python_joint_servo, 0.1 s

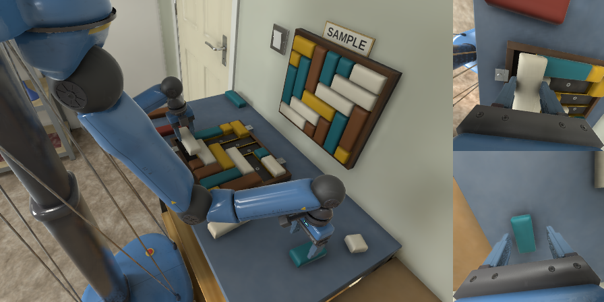R joints 30 21 90 0 -112 -28, 492 -451 70, 0 0 -100, 4 100 0, 71. L joints -20 -12 133 -4 -112 -70, 351 132 85, 17 1 -99, 99 2 17, 48. Torso joints 845. Base. Camera 99 -677 741, 36 66 -66, 89 -45 4
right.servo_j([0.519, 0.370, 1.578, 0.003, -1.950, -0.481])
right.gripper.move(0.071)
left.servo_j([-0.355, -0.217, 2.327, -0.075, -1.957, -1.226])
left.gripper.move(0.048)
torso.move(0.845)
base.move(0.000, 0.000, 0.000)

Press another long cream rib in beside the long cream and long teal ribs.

right.servo_j([0.540, 0.395, 1.535, 0.005, -1.930, -0.494])
left.servo_j([-0.369, -0.244, 2.343, -0.073, -1.950, -1.221])
left.gripper.move(0.038)
